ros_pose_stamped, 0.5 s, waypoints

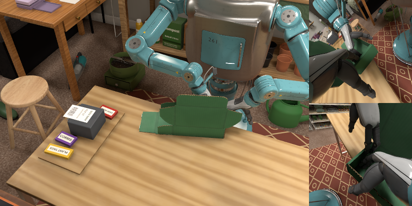R 406 55 751, -47 19 -86, 78 55 -30, 74, tips 15 2 124, 21 92 126, 4 92 125. L 462 159 791, -1 13 -99, -10 99 14, 96, tips 15 12 123, 21 -105 124, 4 -106 125. Base. Camera 1398 247 1728, -66 -32 -68, -42 91 -2
right_pose: {position: {x: 0.4060, y: 0.0552, z: 0.7510}, orientation: {x: -0.473, y: -0.841, z: 0.031, w: 0.260}}
right_gripper: {position: 0.0744}
right_thumb: {thumb_x: 0.0153, thumb_y: 0.0023, thumb_z: 0.1243}
right_index: {index_x: 0.0212, index_y: 0.0918, index_z: 0.1257}
right_middle: {middle_x: 0.0037, middle_y: 0.0917, middle_z: 0.1253}
left_pose: {position: {x: 0.4619, y: 0.1586, z: 0.7911}, orientation: {x: 0.052, y: -0.996, z: -0.068, w: 0.004}}
left_gripper: {position: 0.0960}
left_thumb: {thumb_x: 0.0151, thumb_y: 0.0123, thumb_z: 0.1228}
left_index: {index_x: 0.0212, index_y: -0.1051, index_z: 0.1242}
left_middle: {middle_x: 0.0041, middle_y: -0.1063, middle_z: 0.1253}
base: {forward: 0.0000, left: 0.0000, turn_left: 0.000}

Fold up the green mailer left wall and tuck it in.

right_pose: {position: {x: 0.4049, y: 0.0536, z: 0.7464}, orientation: {x: -0.478, y: -0.837, z: 0.037, w: 0.263}}
right_gripper: {position: 0.0752}
right_thumb: {thumb_x: 0.0154, thumb_y: 0.0027, thumb_z: 0.1243}
right_index: {index_x: 0.0206, index_y: 0.0913, index_z: 0.1257}
right_middle: {middle_x: 0.0025, middle_y: 0.0946, middle_z: 0.1262}
left_pose: {position: {x: 0.4619, y: 0.1602, z: 0.7897}, orientation: {x: 0.052, y: -0.997, z: -0.064, w: 0.004}}
left_thumb: {thumb_x: 0.0148, thumb_y: 0.0118, thumb_z: 0.1226}
left_index: {index_x: 0.0212, index_y: -0.0945, index_z: 0.1266}
left_middle: {middle_x: 0.0041, middle_y: -0.1059, middle_z: 0.1253}
base: {forward: 0.0001, left: -0.0005, turn_left: 0.000}
